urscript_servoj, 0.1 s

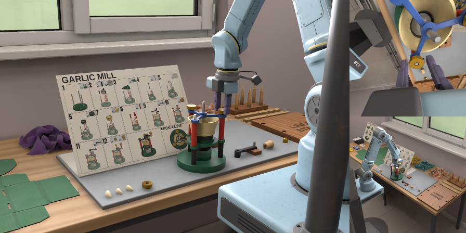R joints 10 22 11 129 -16 33 -89, 436 -7 947, 0 0 -100, 100 -5 0, 36. Torso joints 532. Base. Camera -412 693 1252, 81 -50 -29, -52 -85 1
servoj([0.1768, 0.3901, 0.1868, 2.2598, -0.2861, 0.5821, -1.5537])
rq_move(128)
set_torso([0.532])
set_base([0.000, 0.000, 0.0000])

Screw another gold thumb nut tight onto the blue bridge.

servoj([0.2986, 0.4026, 0.3117, 2.2551, -0.3917, 0.5982, -1.9474])
